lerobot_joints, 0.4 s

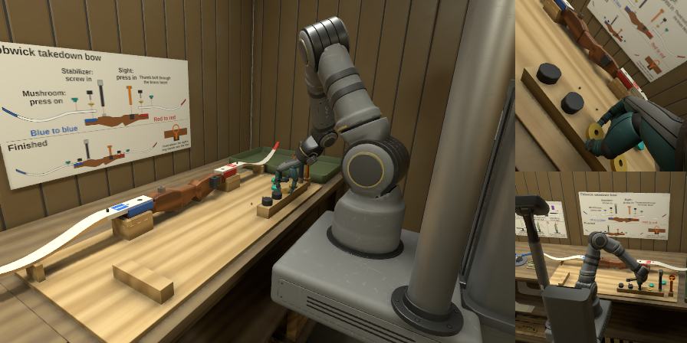R joints 7 28 -50 126 85 51 -124, 356 -235 55, 0 0 -100, 99 11 0, 15, tips 13 20 104, 12 58 105, 5 37 57. Torso joints 581. Base. Camera -30 577 388, 50 -82 -29, -85 -53 3
{"j1.pos": 7.2, "j2.pos": 28.3, "j3.pos": -49.9, "j4.pos": 126.0, "j5.pos": 84.9, "j6.pos": 51.0, "j7.pos": -123.7, "grip.pos": 18, "thumb_x.pos": 12.8, "thumb_y.pos": 19.8, "thumb_z.pos": 104.4, "index_x.pos": 12.1, "index_y.pos": 57.5, "index_z.pos": 105.5, "middle_x.pos": 5.3, "middle_y.pos": 36.7, "middle_z.pos": 57.0, "t1.pos": 580.7, "forward.pos": 0.0, "left.pos": 0.0, "turn_left.pos": 0.0}

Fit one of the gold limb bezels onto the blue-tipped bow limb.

{"j1.pos": -0.9, "j2.pos": 18.3, "j3.pos": -54.4, "j4.pos": 127.2, "j5.pos": 74.6, "j6.pos": 46.5, "j7.pos": -112.6, "grip.pos": 0, "thumb_x.pos": 14.1, "thumb_y.pos": 39.8, "thumb_z.pos": 98.6, "index_x.pos": 15.5, "index_y.pos": 36.7, "index_z.pos": 97.9, "middle_x.pos": 5.2, "middle_y.pos": 36.7, "middle_z.pos": 55.4, "t1.pos": 580.8, "forward.pos": 0.0, "left.pos": -0.1, "turn_left.pos": 0.0}
